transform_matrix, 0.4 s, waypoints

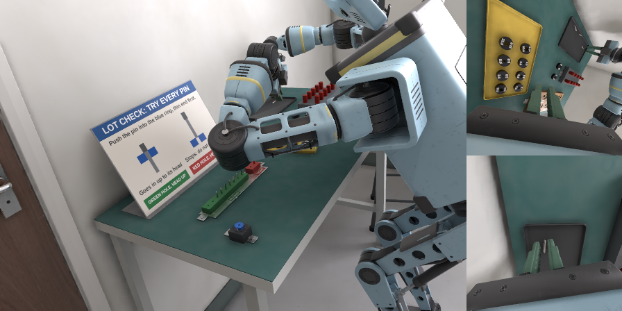R 674 -347 41, 2 0 -100, -98 -22 -2, 15. L 442 34 176, 16 -61 -77, 20 -75 63, 12. Base. Camera -161 1093 575, 56 -71 -44, -82 -55 -16
right matrix: 0.217 -0.976 0.019 0.674 -0.976 -0.217 -0.001 -0.347 0.005 -0.018 -1.000 0.041; gripper: 0.015
left matrix: 0.966 0.202 0.162 0.442 0.259 -0.747 -0.612 0.034 -0.003 0.633 -0.774 0.176; gripper: 0.012
base: 0.000 0.000 0.000

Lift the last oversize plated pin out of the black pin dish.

right matrix: -0.049 -0.999 0.008 0.675 -0.999 0.049 -0.002 -0.350 0.002 -0.008 -1.000 0.036
left matrix: 0.966 0.202 0.162 0.442 0.259 -0.747 -0.613 0.034 -0.002 0.634 -0.774 0.176
